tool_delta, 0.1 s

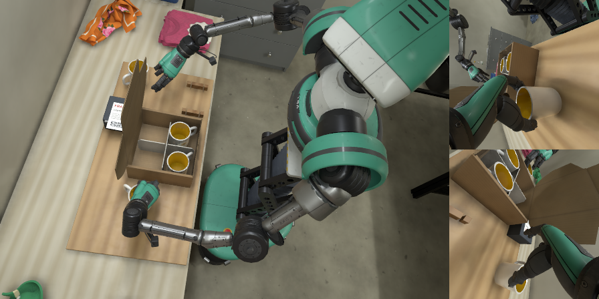R -33 1085 821, -45 87 19, -38 1 -93, 96, tips 15 -13 123, 24 106 124, 7 106 125, -10 40 66, -21 39 59. L -68 1142 364, -38 86 33, -67 -1 -74, 73, tips 16 -2 124, 24 -91 125, 7 -90 125, -10 -41 65, -21 -39 59. Base. Camera 1242, 17 88 44, 98 -19 0

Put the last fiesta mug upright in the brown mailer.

R477480525500500499500t500500499i500500500m500500500l500500500 L495500491500500500483t503450490i499525499m499522496r500500498l501500498 B500500500
